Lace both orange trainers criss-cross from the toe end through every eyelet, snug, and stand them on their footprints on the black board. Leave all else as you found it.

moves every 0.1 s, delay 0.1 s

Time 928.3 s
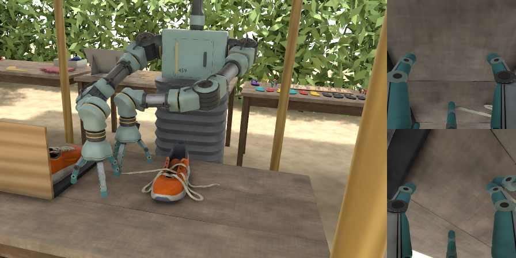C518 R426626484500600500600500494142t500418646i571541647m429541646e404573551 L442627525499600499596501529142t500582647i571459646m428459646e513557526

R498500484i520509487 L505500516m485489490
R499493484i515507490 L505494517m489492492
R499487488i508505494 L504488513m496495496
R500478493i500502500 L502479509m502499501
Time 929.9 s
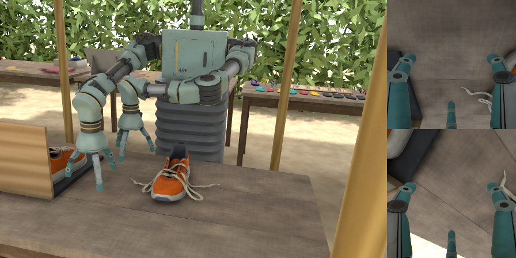C518 R424616478500600500600500495142t500418646i571541647m429541646e406566545 L444616531499600498596501529142t500582647i571459646m428458647e514552523

hold
R501498501
hold
R501497501 L502497501t500498500i497502500m503502500
R507484503 L506485498t500489500i490506500m510506500
R513469506 L513468493500501500500t500489500i489506500m510506500
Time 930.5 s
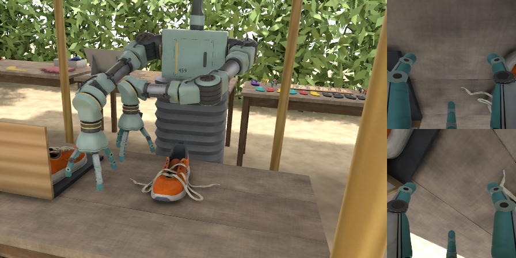C518 R425615478500600500600500495142t500418646i571541647m429541646e406566545 L444616531499600498596501529142t500581647i570460647m430459647e514552523

R516467509 L525454489500507500500t500490500i490506500m509506500
R515477511500499499500 L536448486500514500500t500493500i490506500m509506500
R514491514500497499500 L546451485500520500500t500494500i490506500m509506500
R516496516499496498500 L550455483501523499500t500495500i490506500m510505500e548474480
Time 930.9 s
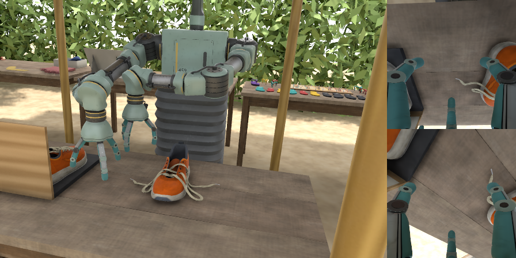C518 R429607480500600500600500495142t500418646i571541647m429541646e404562544 L450604528499600498597502523117t500568647i556468647m442467647e521543517

R520498520499494499500 L552462483501523499500t500494500i490506500m510505500e548482484
R523497524498494498500 L553468482501522499500t500493500i490506500m510505500e551486487
R526497528498493498500 L554476482500521499500t500492499i490506498m510506499e553492490
R529497531498492498500 L554484482500520499500t500491500i490506494m510506497e552500494
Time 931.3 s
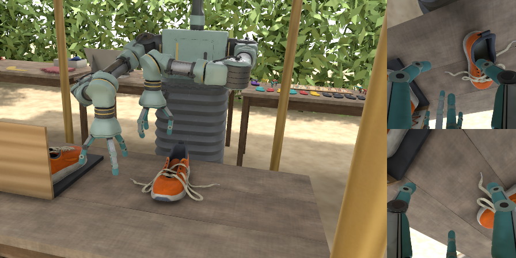C518 R435606485502600498600498501142t500418646i571541647m429541646e401564547 L467590521499600499600501497093t500560647i544475647m454473647e537535511

R532497533498491498500e498510507 L553493483500520499500t500491500i490506490m510506492
R534496535498490497500e499509506 L552500483500519499500t500491500i489506488m511506488
R537497538498490497500e500511506 L549508484500518500500t500490496i490506492m510506489
R539496540497489497500e502508504 L546513485500517500500t500488492i490505496m510506494
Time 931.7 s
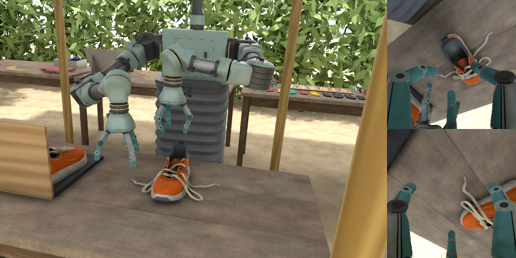C518 R445606496505600496599496511142t500418646i571541647m429541646e399566550 L485587515499600499596501473064t500549647i530483637m468481639e555536509

R542496543497489497500e505508502 L542517486500516500500t500488489i491505499m509505498
R544497545497488497500e508509500 L539520488500516499500t500487490i489506499m510506499
R546497548497487497500e511509498 L535522489500515499500t500490493i495503499m510506499
R546497548496487497500e515509496 L532523490500514499500t500493497i495503500m505503500
